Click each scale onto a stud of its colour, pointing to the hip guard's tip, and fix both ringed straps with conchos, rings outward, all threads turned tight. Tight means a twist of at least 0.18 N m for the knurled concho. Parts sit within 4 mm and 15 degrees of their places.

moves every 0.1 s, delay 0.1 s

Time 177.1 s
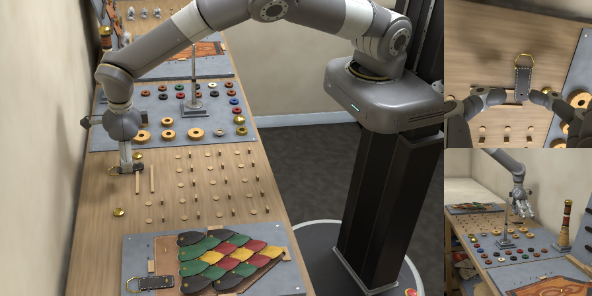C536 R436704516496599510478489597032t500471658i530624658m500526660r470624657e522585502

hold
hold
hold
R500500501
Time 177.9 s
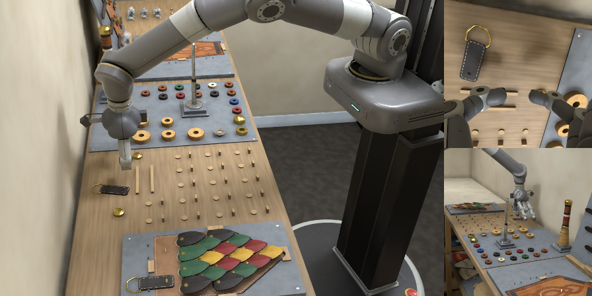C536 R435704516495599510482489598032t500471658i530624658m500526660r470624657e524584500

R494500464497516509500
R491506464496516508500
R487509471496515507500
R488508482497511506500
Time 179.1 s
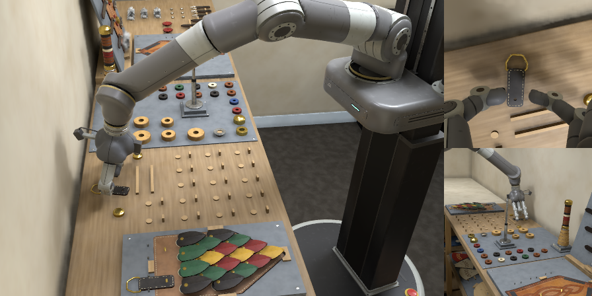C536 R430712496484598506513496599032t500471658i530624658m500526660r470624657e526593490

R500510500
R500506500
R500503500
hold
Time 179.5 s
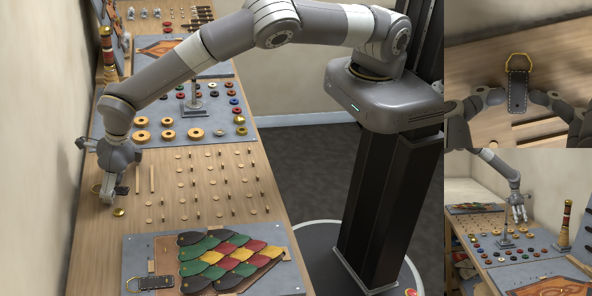C536 R430716496484598506513496599032t500471658i530624658m500526660r470624657e525595490

hold
Rt500508500i500501499m500491500
Rt500512500m500488500
Rt500508500m500493500
Rt500499499i500499500m500499498r500497502
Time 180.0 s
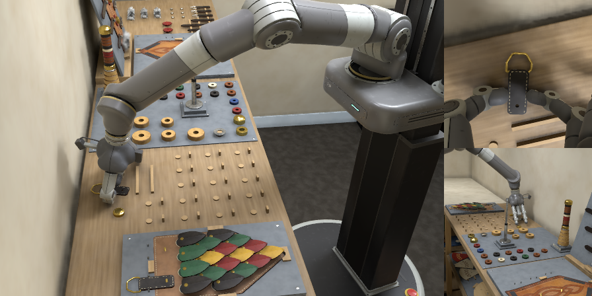C536 R430716496483598506513496599023t500476659i530623658m500522662r470624657e525594490

Ri500498501r500495505
R500500501i500498502r500495504
R500498500t500501500m500497499r500494505
R500497500t500502500i500502498
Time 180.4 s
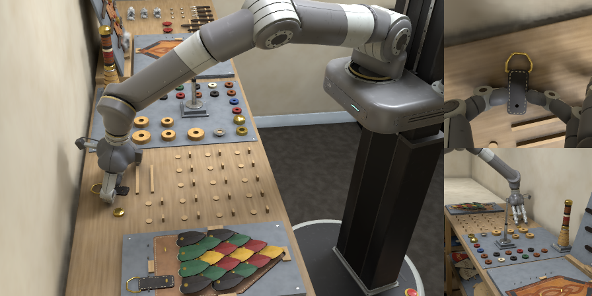C536 R430716496484598506513496599024t500474658i530618663m500522659r470619661e525594491

R500493500i500501499r500497503
R500487500r500497502
R500482500
R500481500i500502498r500501499
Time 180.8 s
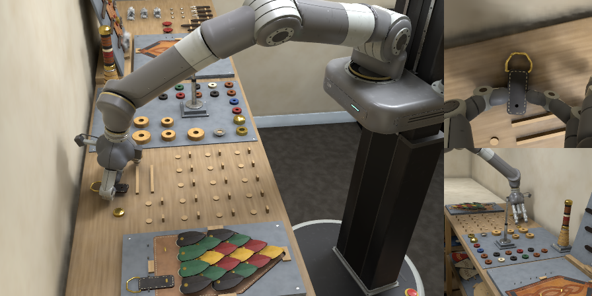C536 R430712496483598506513496599024t500475658i530617664m500522660r470615665e526591491

R500485500r500500499
R500493500
hold
hold
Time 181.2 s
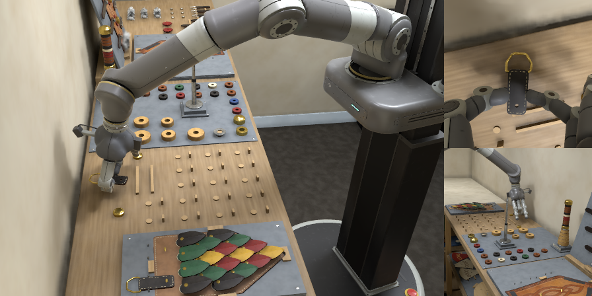C536 R430707496484598506513496599024t500475658i530614666m500522660r470614665e527589491

hold
R506491492500498500500
R512483481500497500500
R519486468500496501500
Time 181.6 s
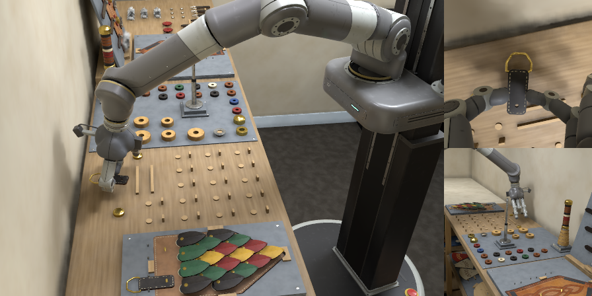C536 R433703492483598506510496599024t500475658i530614666m500522660r470614664e530586489

R524495461500495501500
R526500457500495500500
R525500457501495500500
R525500457501494500500
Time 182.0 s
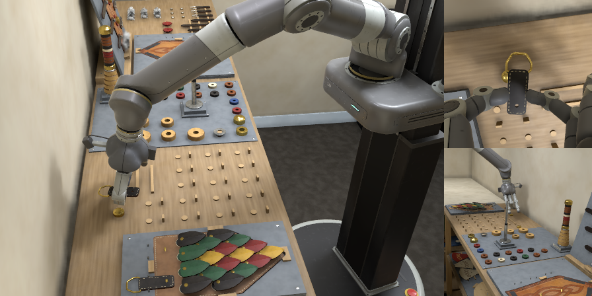C536 R443702474482598505503496600024t500475658i530614666m500522660r470614664e539582480

R526500457500494500500
R526500457500494500500
R526501457500494500500
R525503457500495500500
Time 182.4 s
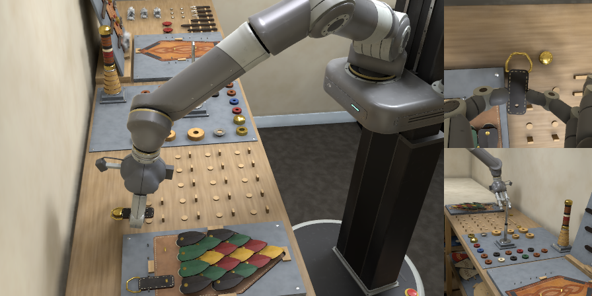C536 R455702455481598503494495600024t500475658i530614666m500522660r470614664e549581473

R524507460500495501500
R519510468499496501500
R514512477499496500500
R507507489
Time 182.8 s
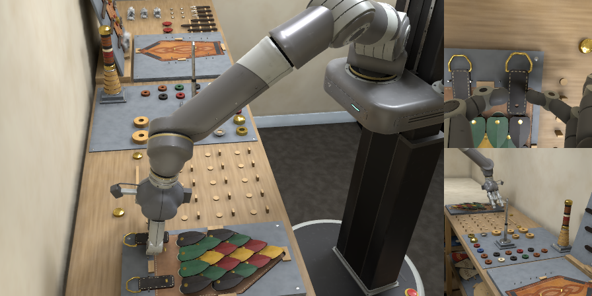C536 R463706440480598502487496599024t500475658i530614666m500522660r470614664e555584467

R502502497
hold
R500500500
hold
R501503500
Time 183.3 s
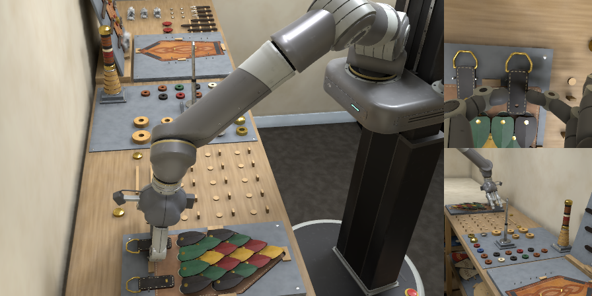C536 R464707439480598501486496599024t500475658i530614666m500522660r470614664e555584467

R501505500500500501500
R501506500
R500504500
R500502501
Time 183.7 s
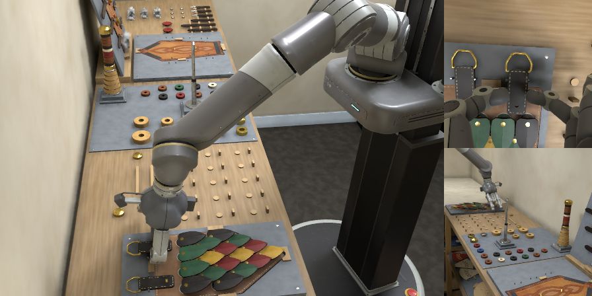C536 R464709439479598501486496599024t500475658i530614666m500522660r470614664e555585467

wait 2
R500500500
hold
R500501500
R500502500500500499500
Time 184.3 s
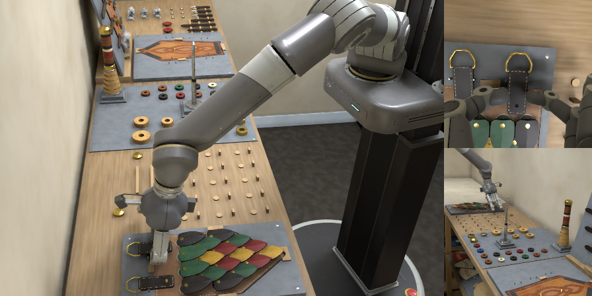C536 R464709439479598501486496599024t500475658i530614666m500522660r470614664e555585467

R500503500
R500502501
hold
R500500500
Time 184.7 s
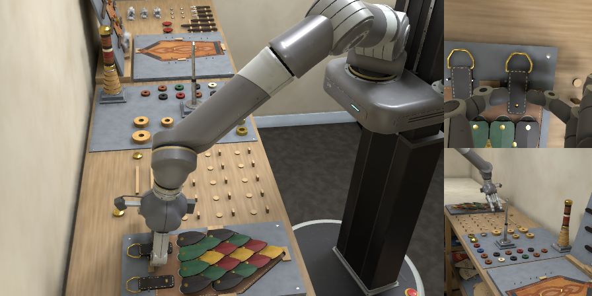C536 R464710439480598501486496599024t500475658i530614666m500522660r470614664e554586467

hold
hold
R500501500
R500502500
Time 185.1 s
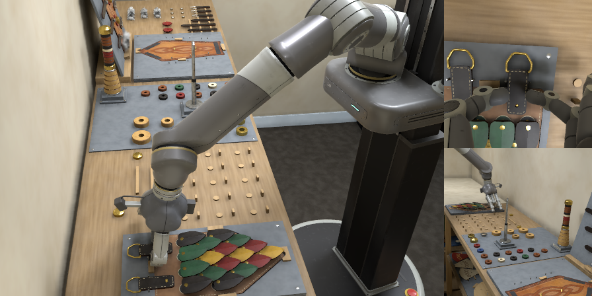C536 R464710439480598501486496599024t500475658i530614666m500522660r470614664e554586467

R500503500
R500502500
R500501501
hold
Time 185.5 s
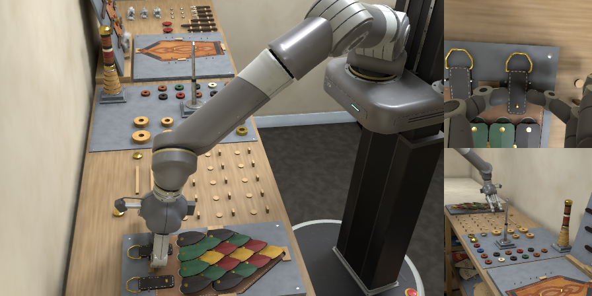C536 R464711439480598501486496599024t500475658i530614666m500522660r470614664e554587466

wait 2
Rt500501499i500503498m500499499
Rt500501500i500501500m500499500
Rt500498500m500502500
Rt500497500m500503500
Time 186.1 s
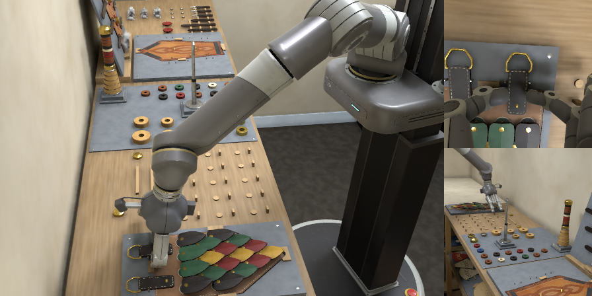C536 R464711440480598501486496599024t500475658i530614666m500522660r470614664e554587467

Rt500496500m500504500
Rt500496500
hold
Rt500497501
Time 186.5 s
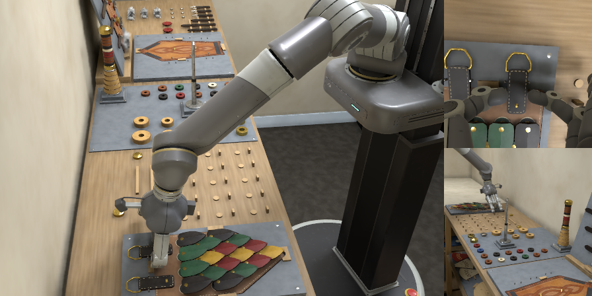C536 R464711440480598501486496599031t500472657i530614666m500526660r470614664e554587467

R500497499t500497501
R500492500
R499488501t500499501i500502499m500501500r500502499
R499486502t500501500i500506495r500506496
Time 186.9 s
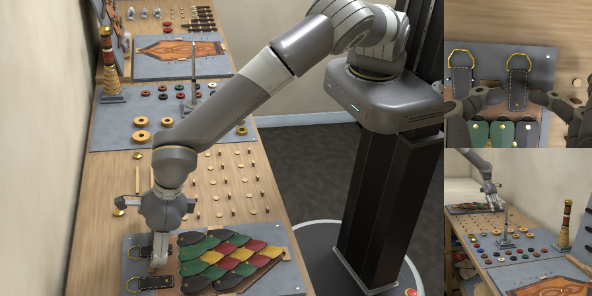C536 R464708440480598501486496599034t500469658i530615665m500526660r470615664e554585467

R496487505501497500500i500508494r500506496
R492488510501490501500i500507494r500506495
R488491516500481501500t500501500i500505496r500505496
R485495520500471501500i500503497r500504497
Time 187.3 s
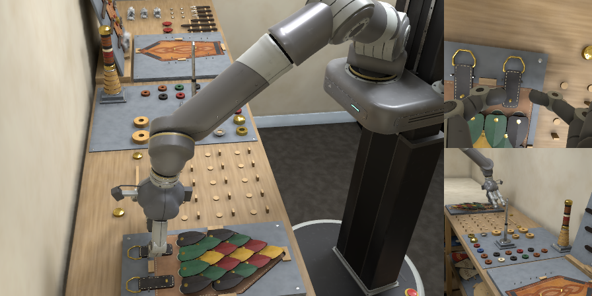C536 R461703444479598499471495596033t500470658i530623659m500527660r470622659e552580472

R484498522501464502500
R484499521502459503500
R486500521502456503500i500504496
R486500521503455502500i500505496
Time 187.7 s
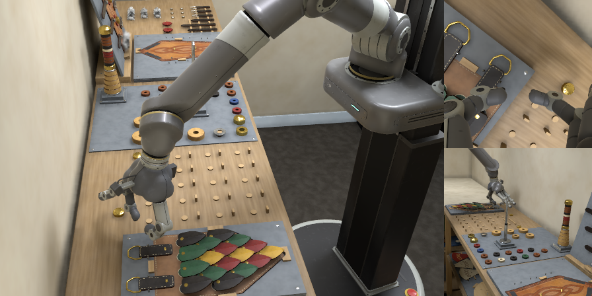C536 R454703452479597489422490562033t500471658i530621661m500527660r470624657e539573488

R487500521503455502500
R490500520504454502500
R492499521505453502500i500501499
R492499521505452502500
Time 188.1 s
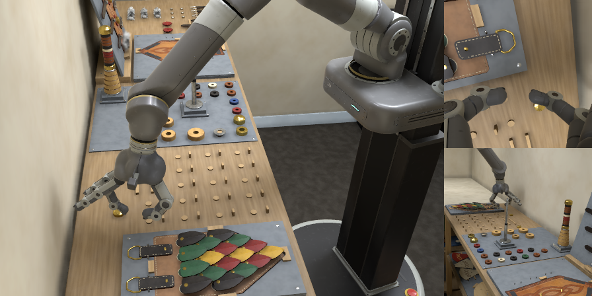C536 R450703461486598483401485495033t500471658i530625657m500527660r470624657e528572505

R491501521506452502500
R488502520507453501500
R486503518507455501500
R483504515507458501500
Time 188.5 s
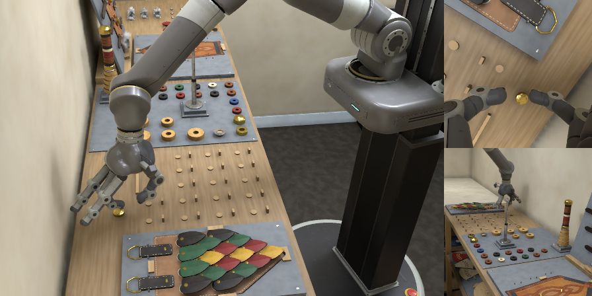C536 R445704470495599486430487430033t500471658i530625657m500527660r470624657e520578515

R482505511507461501500
R482506507507465501500
R485505505505472501500
R492502502503486501500
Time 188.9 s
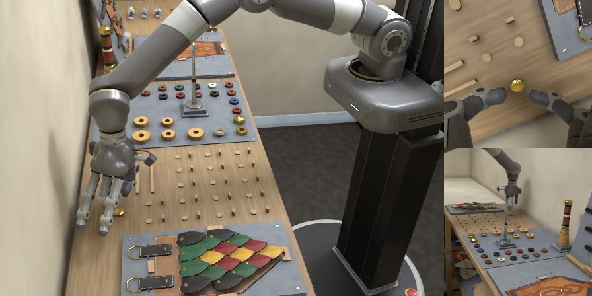C536 R437706474500600494476494403033t500471658i530625657m500527660r470624657e515588516

hold
hold
hold
R500510500
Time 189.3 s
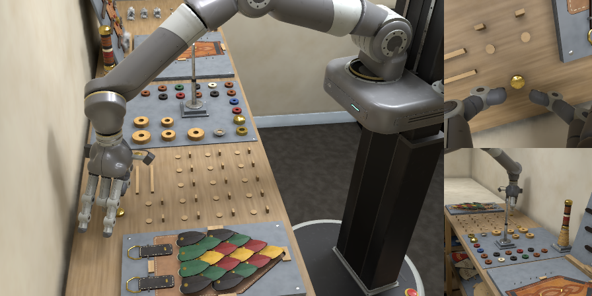C536 R437706474499600495478495402033t500471658i530625657m500527660r470624657e515589516

R501519499
R501521499
R500515499
R500510500
